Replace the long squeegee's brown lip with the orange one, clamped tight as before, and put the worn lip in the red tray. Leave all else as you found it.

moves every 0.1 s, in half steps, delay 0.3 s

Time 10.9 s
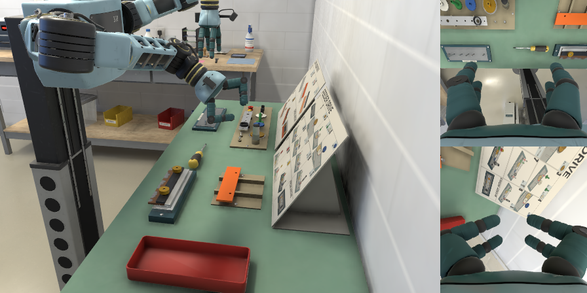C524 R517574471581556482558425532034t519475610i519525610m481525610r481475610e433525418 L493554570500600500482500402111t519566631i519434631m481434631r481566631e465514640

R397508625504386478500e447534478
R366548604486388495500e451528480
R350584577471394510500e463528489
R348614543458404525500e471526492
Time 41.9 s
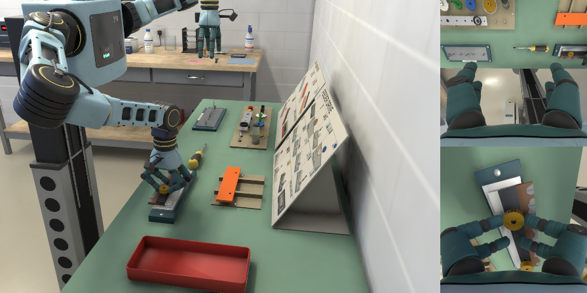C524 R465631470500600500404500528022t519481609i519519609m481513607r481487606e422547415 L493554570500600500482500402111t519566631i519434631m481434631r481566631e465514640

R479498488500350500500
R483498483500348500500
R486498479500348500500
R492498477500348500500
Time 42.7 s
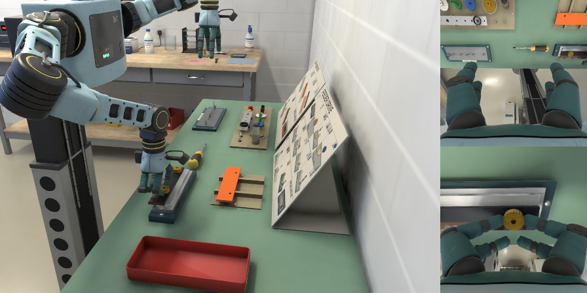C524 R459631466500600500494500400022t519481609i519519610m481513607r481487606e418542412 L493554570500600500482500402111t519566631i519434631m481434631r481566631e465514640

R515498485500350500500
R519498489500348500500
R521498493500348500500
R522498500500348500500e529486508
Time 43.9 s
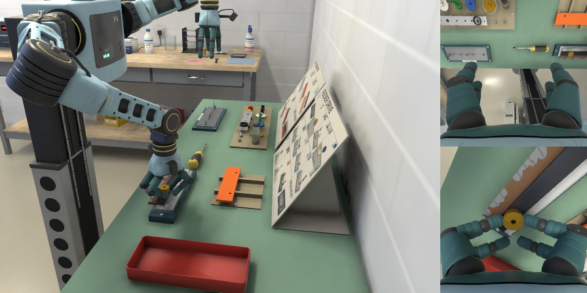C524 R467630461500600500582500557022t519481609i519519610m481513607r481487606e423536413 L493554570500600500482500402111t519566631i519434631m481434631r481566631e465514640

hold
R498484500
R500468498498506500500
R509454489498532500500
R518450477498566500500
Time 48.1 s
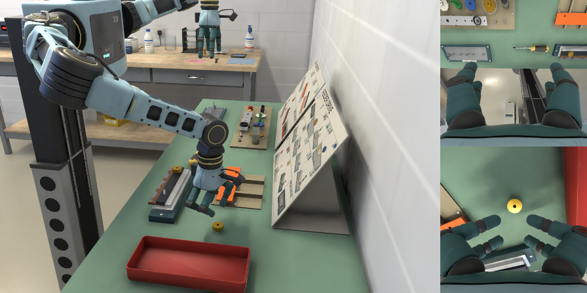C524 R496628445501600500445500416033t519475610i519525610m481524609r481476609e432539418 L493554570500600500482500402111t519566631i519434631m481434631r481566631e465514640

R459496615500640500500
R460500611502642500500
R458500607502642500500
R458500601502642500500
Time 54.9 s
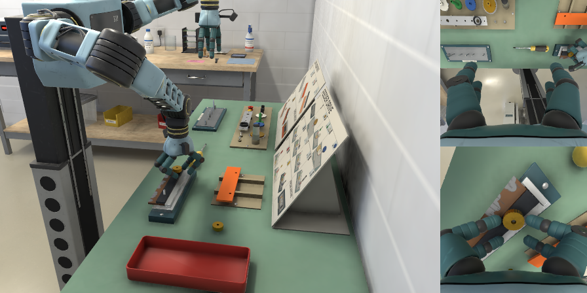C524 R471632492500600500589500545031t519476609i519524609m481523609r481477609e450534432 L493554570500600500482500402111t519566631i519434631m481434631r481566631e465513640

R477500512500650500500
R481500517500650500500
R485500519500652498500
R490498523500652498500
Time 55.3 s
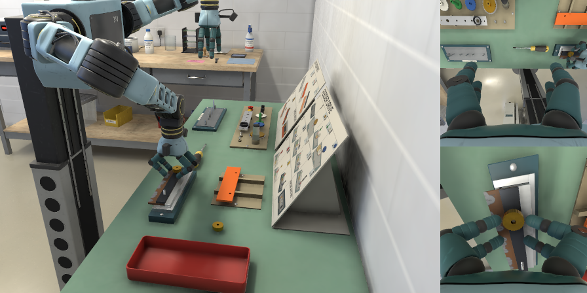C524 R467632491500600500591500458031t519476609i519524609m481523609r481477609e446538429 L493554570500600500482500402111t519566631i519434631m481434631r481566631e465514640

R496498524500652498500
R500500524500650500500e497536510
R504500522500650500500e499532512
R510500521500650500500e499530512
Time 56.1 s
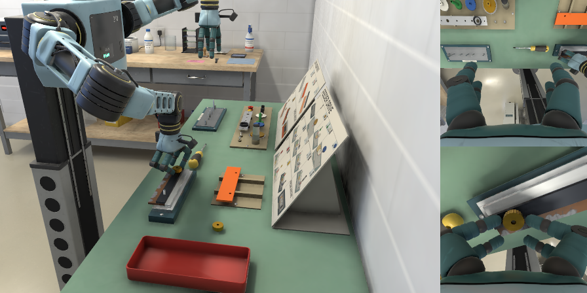C524 R466632499500600500439500421031t519476609i519524609m481523609r481477609e444550430 L493554570500600500482500402111t519566631i519434631m481434631r481566631e465513640

R520500497500650500500e488530505
R519500491500650500500e484526501
R517500487500652498500e482524499
R515498483500652498500
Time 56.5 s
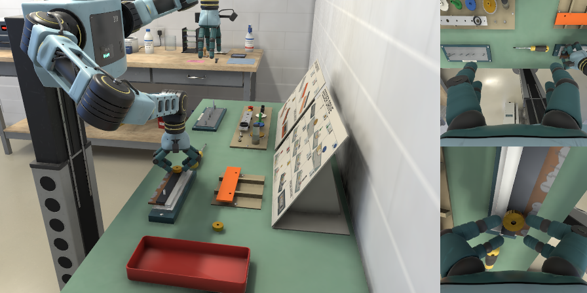C524 R470632500500600500400500499031t519476609i519524609m481523609r481477609e443556432 L493554570500600500482500402111t519566631i519434631m481434631r481566631e465514640

R511498481500646498500t500505500i500495500m500495500r500505500
R507498482500618500500
R503500488500580500500t500505500i500495500m500495500
R500500494500532500500t500500499i500501500m500495500r500505500
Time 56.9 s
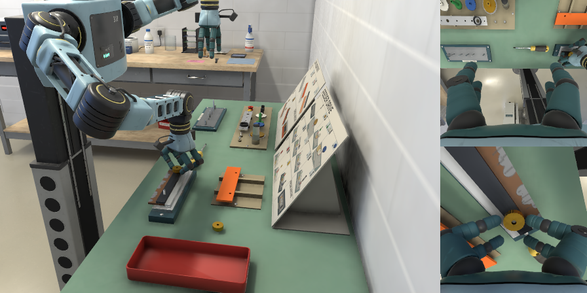C524 R473632499500600500437500578031t519476609i519524609m481523609r481477609e440560432 L493554570500600500482500402111t519566631i519434631m481434631r481566631e465514640

R498500502500490500500t500501499i500498498m500499499r500501499
R493500510500436500500t500503498i500495497m500497498r500503498
R491500517500392500500i500493496e522480506
R485498519500362500500t500504498i500494497m500497498r500503498e526474506
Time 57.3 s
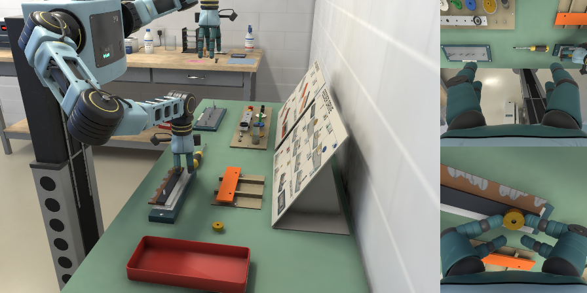C524 R474632496500600500487500599024t519480609i519521610m481518609r481482609e437563431 L493554570500600500482500402111t519566631i519434631m481434631r481566631e465514640

R481498517500352500500e524472504
R477498512500348500500e520474501
R475498508500348500500e516474499
R474498502500348500500e514472495
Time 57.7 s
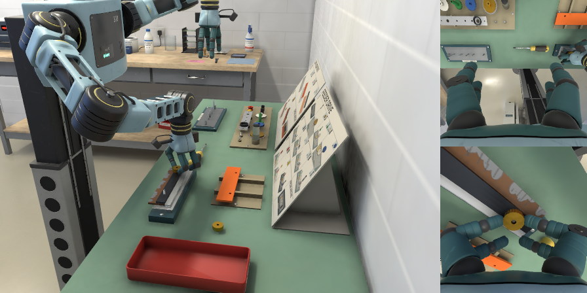C524 R473632499500600500440500580023t519480609i519520609m481515607r481485607e439561432 L493554570500600500482500402111t519566631i519434631m481434631r481566631e465513640

R474498496500350500500e511470493
R477498490500350500500e509468491
R479498486500350500500e507466490
R481498483500348500500e505464488
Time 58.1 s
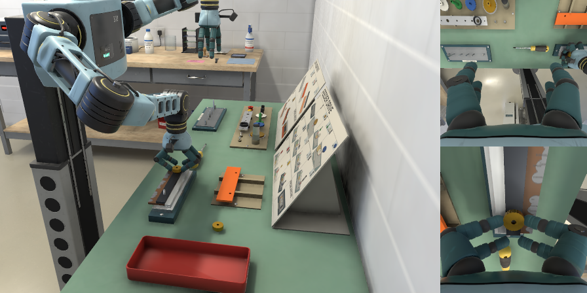C524 R469632500500600500400500502023t519481609i519520609m481514606r481486606e443556432 L493554570500600500482500402111t519566631i519434631m481434631r481566631e465513640

R484498479500348502500e505462488
R490498475500348502500
R494498475500350500500
R500498474500350500500
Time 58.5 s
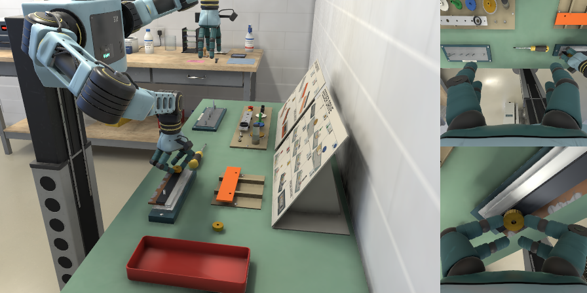C524 R466632499501600500436500423023t519481609i519520609m481514606r481486606e444550430 L493554570500600500482500402111t519566631i519434631m481434631r481566631e465514640

R506498476500350500500
R510498479500348500500e510464501
R515498481500348500500e514462505
R519498485500348500500e517466511
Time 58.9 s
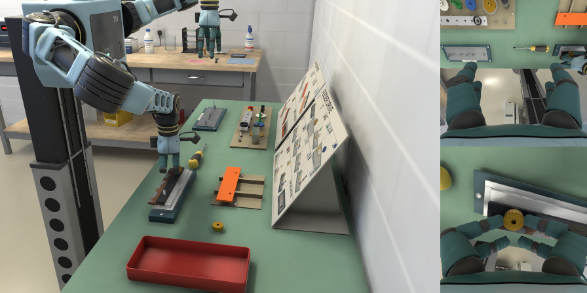C524 R465632495500600500520500402023t519481609i519520609m481514606r481486606e444545428 L493554570500600500482500402111t519566631i519434631m481434631r481566631e465514640

R521498490500350500500e517470513
R522498496500350500500e521470518
R522498502500350500500
R521498508500348500500
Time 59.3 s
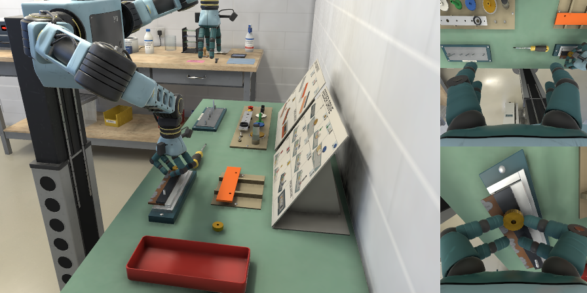C524 R467632492500600500589500455023t519481609i519520609m481514606r481486606e446538429 L493554570500600500482500402111t519566631i519434631m481434631r481566631e465514640

R519498511500354500500t500503499i500496498
R513498511500386500500t500501500i500499500
R507498509500424500500t500499500i500501500m500501500r500499500
R502498504500462500500t500497500i500503500m500503500r500497500
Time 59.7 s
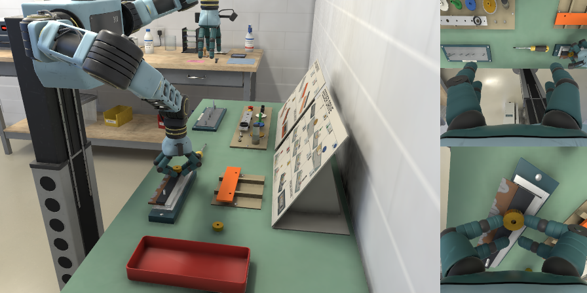C524 R471632491500600500591500541023t519481609i519520609m481514606r481486606e450534432 L493554570500600500482500402111t519566631i519434631m481434631r481566631e465514640

Rt500496500i500504500m500504500r500496500
Rm500504500r500496500
Rt500499500i500501500m500505501r500495501
Rm500505502r500495502
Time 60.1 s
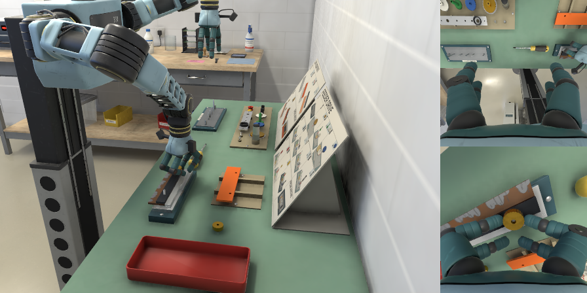C524 R473631493500600500557500582026t519479609i519521609m481515606r481485606e452532435 L493554570500600500482500402111t519566631i519434631m481434631r481566631e465514640

Rm500505502
R496500498500506500500r500497502
R496500498500518500500r500498501
R492500493500548500500
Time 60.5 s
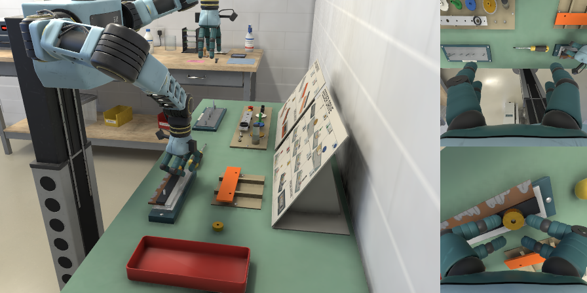C524 R473631493500600500555500583031t519476609i519524609m481520607r481480607e452531435 L493554570500600500482500402111t519566631i519434631m481434631r481566631e465514640

R487500491500590500500
R479500488500626500500
R475500490500644498500e480518478
R474498494500650498500
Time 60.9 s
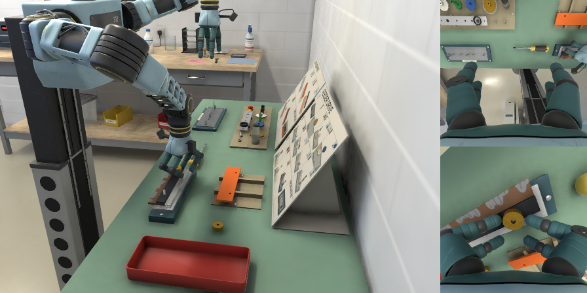C524 R473631493500600500564500577031t519477609i519524609m481523608r481477609e452532434 L493554570500600500482500402111t519566631i519434631m481434631r481566631e465514640

R474500500500650500500
R475500506500652500500
R477500510500652500500
R481500515500652500500
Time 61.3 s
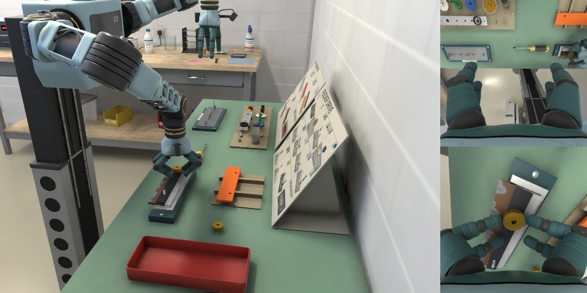C524 R470631491500600500600500509031t519477609i519524609m481523609r481477609e448535430 L493553570500600500482500402111t519566631i519434631m481434631r481566631e465514640

R485500519500650500500e492532499
R488500521500650500500e496530504
R492498523500650498500e497532508
R498498524500652498500e497534508
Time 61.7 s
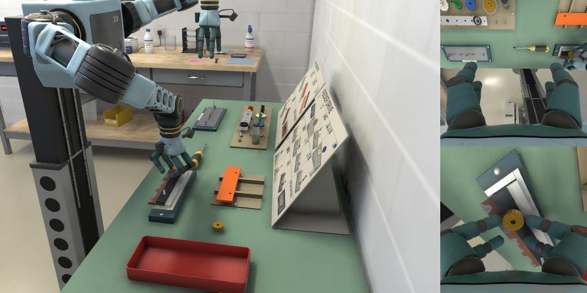C524 R466631492500600500569500428031t519477609i519524609m481523609r481477609e445541428 L493554570500600500482500402111t519566631i519434631m481434631r481566631e465514640

R502500522500652498500
R508500521500652500500
R513500519500650500500
R517500513500650500500
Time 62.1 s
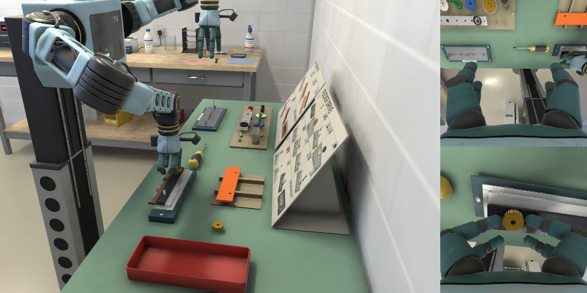C524 R465631496500600500487500401031t519477609i519524609m481523609r481477609e444547429 L493554570500600500482500402111t519566631i519434631m481434631r481566631e465514640

R519500509500650498500e493530510
R520500503500652498500e491526507
R520498499500652498500e490524505
R521500493500652500500e486526503
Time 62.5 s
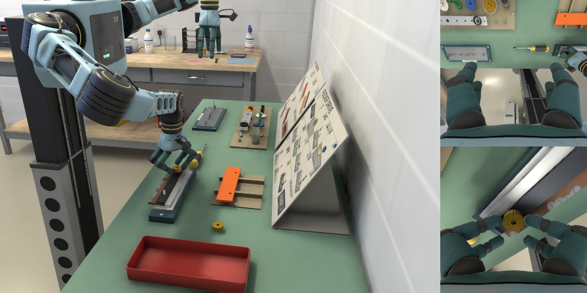C524 R467631500500600500414500448031t519477609i519524609m481523609r481477609e443553431 L493554570500600500482500402111t519566631i519434631m481434631r481566631e465514640

R519500489500650500500e484526501
R517500485500650498500e480524497
R513498481500650498500e478524494
R507498480500630498500t500505500i500495500m500496501r500505501e478520494
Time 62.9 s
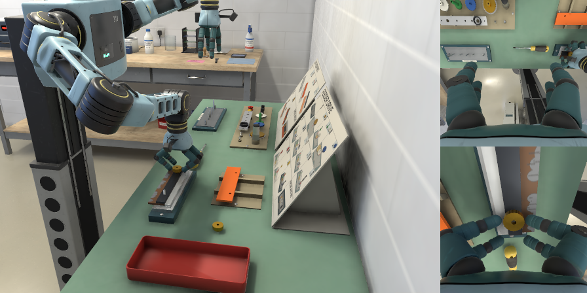C524 R471631500500600500406500535031t519477609i519524609m481523609r481477609e442558432 L493554570500600500482500402111t519566631i519434631m481434631r481566631e465513640

R503500484500596500500e484514495
Rt500505500i500495500m500495500r500505500
R498500500500508500500t500501500i500501500m500495500r500505500
R496500506500458500500t500501499i500498499m500499499r500501499
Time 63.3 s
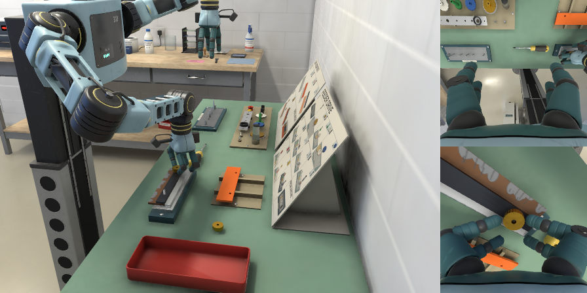C524 R474631497500600500467500594029t519477609i519523609m481523609r481478609e438562431 L493554570500600500482500402111t519566631i519434631m481434631r481566631e465514640

R493500514500410500500t500503498i500495497m500497498r500503498
R489498517500374500500i500493496m500497497r500503497
R485498519500356500500
R479498516500350500500t500504498i500494497r500503498e522474504
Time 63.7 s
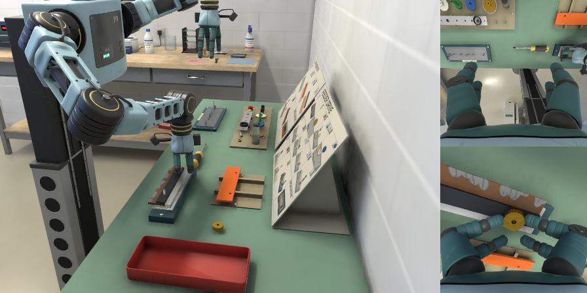C524 R474631496500600500480500598024t519480609i519521610m481517609r481483609e437562431 L493554570500600500482500402111t519566631i519434631m481434631r481566631e465514640

R477498510500348500500e520470501
R473498506500348500500m500499500r500501500e518466497
R474498500500350500500
R474498494500350500500
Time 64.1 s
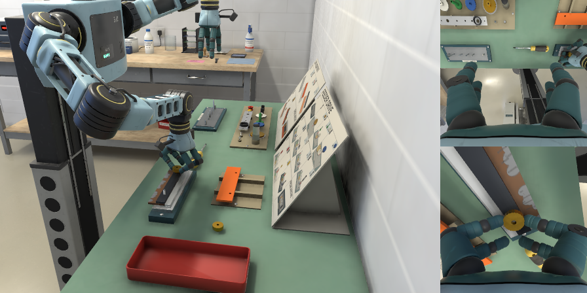C524 R472631500500600500417500555022t519481609i519520609m481515606r481486606e441559432 L493554570500600500482500402111t519566631i519434631m481434631r481566631e465514640

R477498488500350502500
R479498484500348502500
R481498481500348500500
R488498477500348500500e505460488
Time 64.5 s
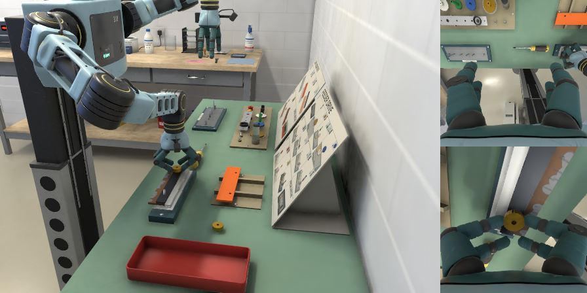C524 R468631500501600500405501469022t519481609i519520609m481514606r481487606e443554431 L493554570500600500482500402111t519566631i519434631m481434631r481566631e465514640

R492498475500350500500e507458490
R498498474500350500500
R502498474500350500500
R508498477500348500500
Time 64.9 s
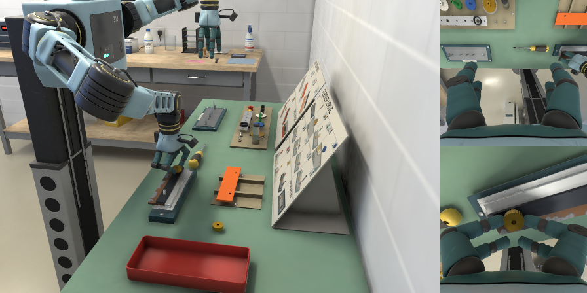C524 R465631497500600500465500406022t519481609i519520609m481514606r481487606e444549429 L493554570500600500482500402111t519566631i519434631m481434631r481566631e465514640

R514498479500348500500
R517498483500348500500e516462507
R519498487500350500500
R523498492500350500500
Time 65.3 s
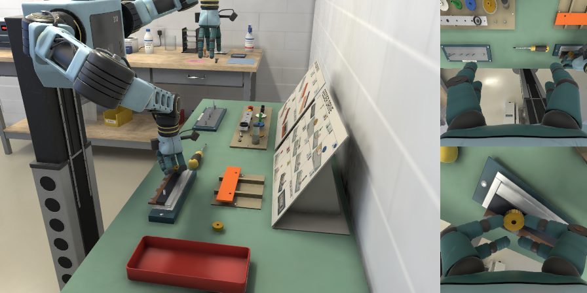C524 R465631493500600500551500414022t519481609i519520609m481514606r481487606e445542428 L493554570500600500482500402111t519566631i519434631m481434631r481566631e465514640

R524498498500350500500
R522498504500348500500
R521498508500348500500
R517498511500368500500t500502499i500497499
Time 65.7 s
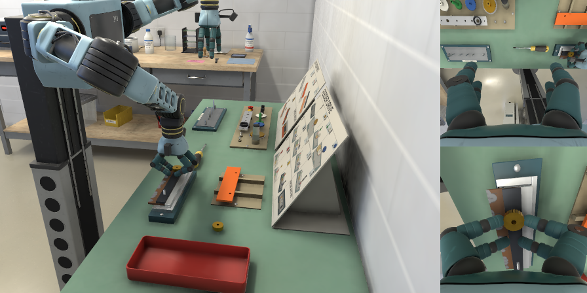C524 R469631491500600500599500487022t519481609i519520609m481514606r481487606e447536430 L493554570500600500482500402111t519566631i519434631m481434631r481566631e465514640

R511498509500406500500t500499500i500499500e518482521
R506498506500444498500t500498500i500502500m500502500r500498500
Rt500496500i500504500m500505500r500495500
Ri500504500
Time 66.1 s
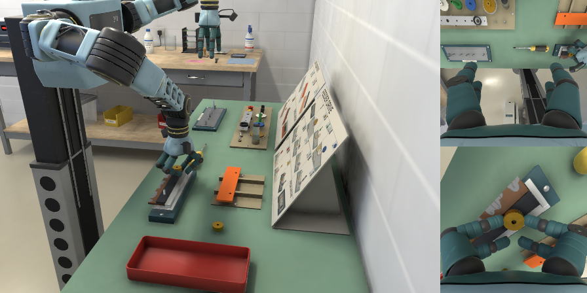C524 R473631492500600500574500568022t519481609i519520609m481514606r481487606e451533433 L493554570500600500482500402111t519566631i519434631m481434631r481566631e465514640

Rt500497500
Rt500499500i500501500m500504501r500495501
Rm500504502r500495502
R496498500500502500500m500504502
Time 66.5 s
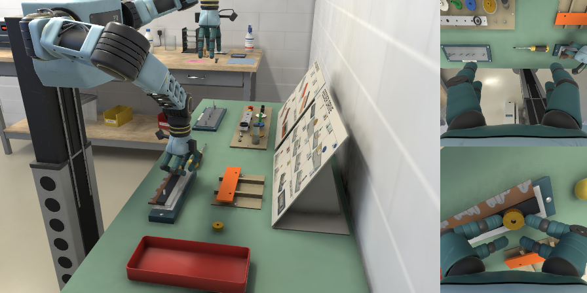C524 R474631493501600500555500584029t519477609i519523609m481517606r481483606e452531435 L493554570500600500482500402111t519566631i519434631m481434631r481566631e465513640

R496498498500512502500m500503502r500497502
R494500496500530502500r500498501
R488500493500570500500
R483500491500610500500
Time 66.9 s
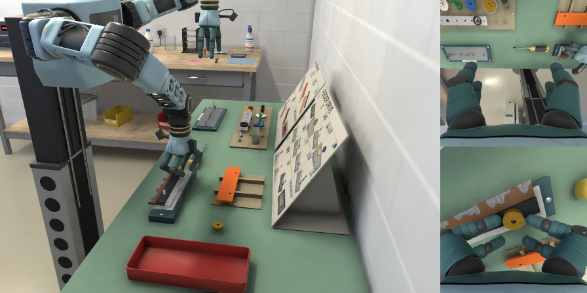C524 R473631493500600500555500583031t519476609i519524610m481521608r481479608e452531435 L493554570500600500482500402111t519566631i519434631m481434631r481566631e465513640

R477500490500638500500
R475500492500648500500
R474500496498650500500
R474498502498650500500e485524487
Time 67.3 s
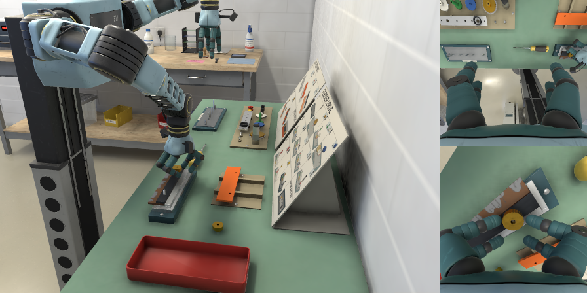C524 R472631492500600500580500560031t519476609i519524610m481523609r481477609e451532433 L493554570500600500482500402111t519566631i519434631m481434631r481566631e465513640

R477498508498652500500e489524491
R479500512500652498500e488528493
R483500517500652498500e490532497
R484500521500652498500
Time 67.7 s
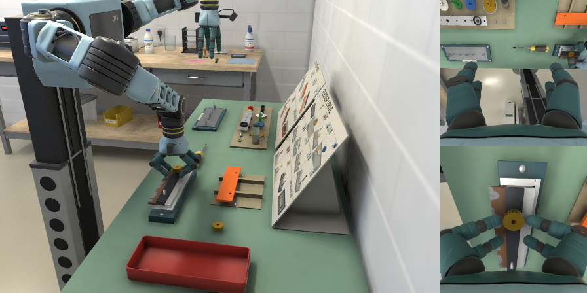C524 R468631491499600499597500476031t519476609i519524610m481523609r481477609e447537429 L493554570500600500482500402111t519566631i519434631m481434631r481566631e465513640

R490500523500650500500
R494500524500650500500
R502500522500650500500
R506500523500652498500e499534512
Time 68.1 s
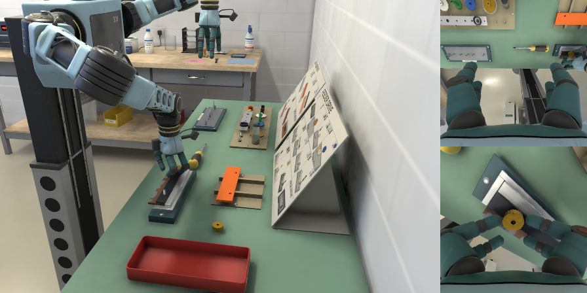C524 R465631494500600500541500409031t519476609i519524610m481523609r481477609e445542429 L493554570500600500482500402111t519566631i519434631m481434631r481566631e465514640

R511500519498652498500e499532512
R515500515498652498500e499530512
R517498511500652500500e495530510
R520498507500650500500
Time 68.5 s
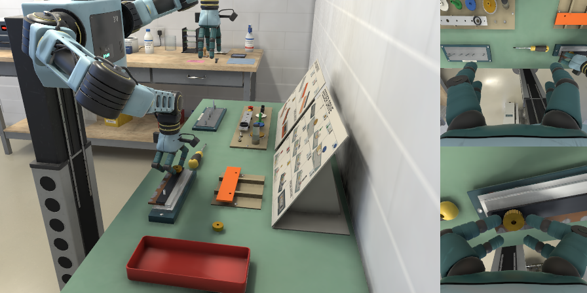C524 R465631498499600500455500411031t519476609i519524610m481523609r481477609e444549430 L493554570500600500482500402111t519566631i519434631m481434631r481566631e465514640

R520500501500650500500
R520500497500650498500
R519500491500652498500
R519500487500652498500
